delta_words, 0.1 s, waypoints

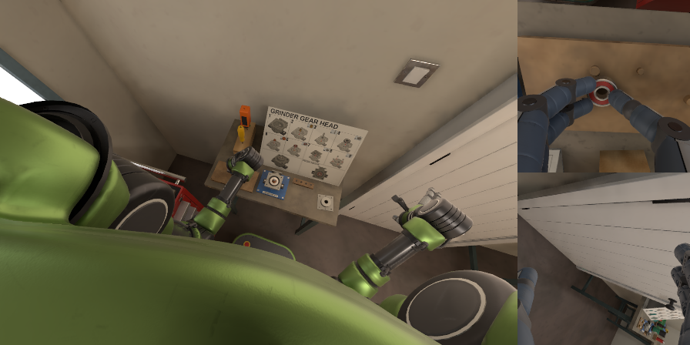R 544 676 172, 59 64 48, 50 -77 41, 126, tips 0 -75 146, 12 74 147, -12 74 147. L -98 875 370, -1 100 0, -94 -1 34, 13, tips 0 13 146, 12 -16 148, -12 -17 147. Base. Head 20 66. Camera 918, 0 91 41, 100 0 0

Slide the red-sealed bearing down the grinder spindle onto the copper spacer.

R right 1 tipaway 0i500500500m500500500 L down 1 tipaway 0 close 13t500492496i500509497m500507498 B500500500
